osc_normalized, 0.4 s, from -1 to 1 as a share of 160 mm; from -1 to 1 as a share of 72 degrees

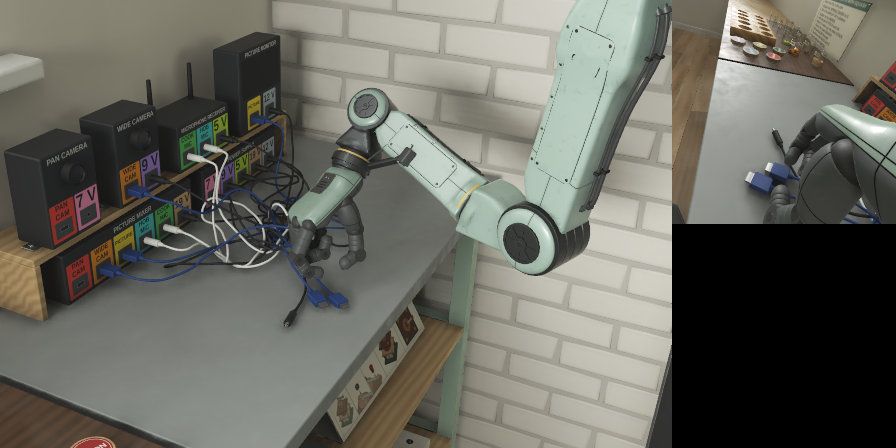R 441 3 42, -22 13 -97, 52 85 0, 17, tips 22 31 129, 23 81 131, 8 53 89, -14 49 80. Base. Camera -47 1004 707, 39 -80 -46, -90 -45 2

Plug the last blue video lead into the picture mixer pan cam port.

[-0.171, 0.097, -0.195, 0.000, 0.001, 0.013, 0.71, 0.000, 0.000, 0.000, 0.000, 0.000, 0.000, 0.000, 0.000, 0.000, 0.000, 0.000, 0.000, 0.000, 0.000, 0.000]
